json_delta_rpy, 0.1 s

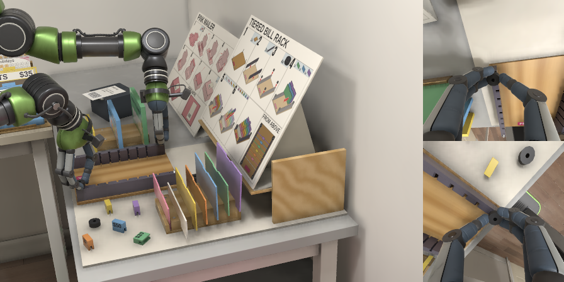R 393 -66 65, -3 -1 -100, -74 -68 3, 13, tips 0 -15 145, 12 15 146, -12 16 146. L 619 100 65, 2 5 -100, -26 -96 -5, 11, tips 0 17 144, 12 -7 146, -12 -15 146. Base. Camera 352 -1324 691, 25 88 -41, 95 -29 -5

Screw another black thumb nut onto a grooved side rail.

{"right": {"grip": 0.00}, "left": {"position": {"x": -0.3, "y": -0.5, "z": 0.1}, "rotation": {"roll": -0.1, "pitch": 0.1, "yaw": -9.8}, "grip": 0.00}}
